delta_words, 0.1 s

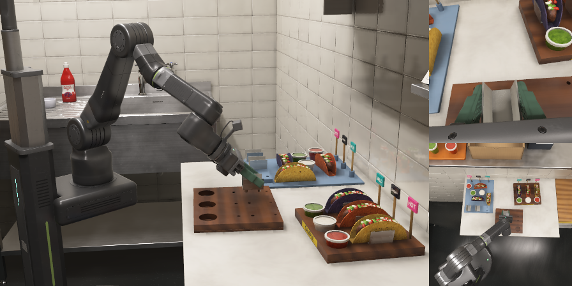R 109 485 1351, 76 64 4, 6 0 -100, 44. Base. Camera 561, -1 27 96, 100 2 0

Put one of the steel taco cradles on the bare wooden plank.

R left 12 down 2 near 53 tipaway 0 close 10 B500500500
